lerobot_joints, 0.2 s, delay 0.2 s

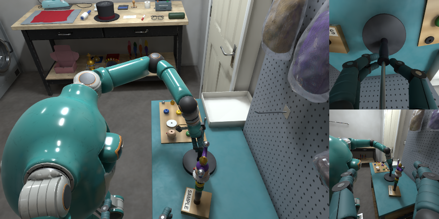R joints 15 45 61 127 -43 89 -120, 266 -306 410, 32 95 -7, 94 -31 13, 126, tips 0 -75 146, 12 74 147, -12 74 147. L joints 92 56 -76 108 -107 74 150, 517 112 129, 30 -8 -95, 27 96 0, 21, tips 0 20 145, 12 -19 146, -12 -18 146. Torso joints 457. Base. Camera 323 -564 934, 4 76 -65, 100 -6 -1
{"right_j1.pos": 15.2, "right_j2.pos": 45.3, "right_j3.pos": 61.2, "right_j4.pos": 126.7, "right_j5.pos": -42.9, "right_j6.pos": 89.4, "right_j7.pos": -120.2, "right_grip.pos": 100, "right_thumb_x.pos": 0.0, "right_thumb_y.pos": -74.9, "right_thumb_z.pos": 145.6, "right_index_x.pos": 11.5, "right_index_y.pos": 73.6, "right_index_z.pos": 146.7, "right_middle_x.pos": -11.5, "right_middle_y.pos": 73.6, "right_middle_z.pos": 146.7, "left_j1.pos": 92.4, "left_j2.pos": 56.1, "left_j3.pos": -75.8, "left_j4.pos": 108.4, "left_j5.pos": -107.2, "left_j6.pos": 74.1, "left_j7.pos": 149.7, "left_grip.pos": 17, "left_thumb_x.pos": 0.0, "left_thumb_y.pos": 19.9, "left_thumb_z.pos": 145.3, "left_index_x.pos": 11.5, "left_index_y.pos": -19.0, "left_index_z.pos": 146.3, "left_middle_x.pos": -11.5, "left_middle_y.pos": -18.4, "left_middle_z.pos": 146.2, "t1.pos": 457.0, "forward.pos": 0.0, "left.pos": 0.0, "turn_left.pos": 0.0}

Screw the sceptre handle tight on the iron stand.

{"right_j1.pos": 15.2, "right_j2.pos": 45.3, "right_j3.pos": 61.3, "right_j4.pos": 126.7, "right_j5.pos": -42.8, "right_j6.pos": 89.4, "right_j7.pos": -120.2, "right_grip.pos": 100, "right_thumb_x.pos": 0.0, "right_thumb_y.pos": -74.9, "right_thumb_z.pos": 145.6, "right_index_x.pos": 11.5, "right_index_y.pos": 73.6, "right_index_z.pos": 146.8, "right_middle_x.pos": -11.5, "right_middle_y.pos": 73.6, "right_middle_z.pos": 146.7, "left_j1.pos": 91.4, "left_j2.pos": 57.8, "left_j3.pos": -75.1, "left_j4.pos": 107.5, "left_j5.pos": -103.8, "left_j6.pos": 70.2, "left_j7.pos": 132.9, "left_grip.pos": 4, "left_thumb_x.pos": 0.0, "left_thumb_y.pos": 12.5, "left_thumb_z.pos": 141.9, "left_index_x.pos": 11.5, "left_index_y.pos": -12.8, "left_index_z.pos": 144.2, "left_middle_x.pos": -11.5, "left_middle_y.pos": -13.1, "left_middle_z.pos": 144.0, "t1.pos": 457.0, "forward.pos": -0.1, "left.pos": 0.0, "turn_left.pos": 0.0}
